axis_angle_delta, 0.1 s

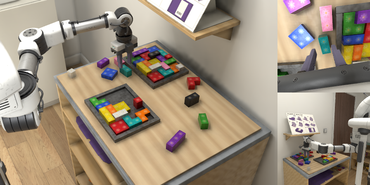R 753 264 76, 0 -1 -100, 99 15 0, 41. Base. Camera 148 -792 953, 41 64 -65, 84 -54 0

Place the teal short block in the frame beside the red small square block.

position: 0.3 0.2 -0.5; rotation: 0.66 -0.75 -0.03 0.4
base: 0.0 0.0 0.0
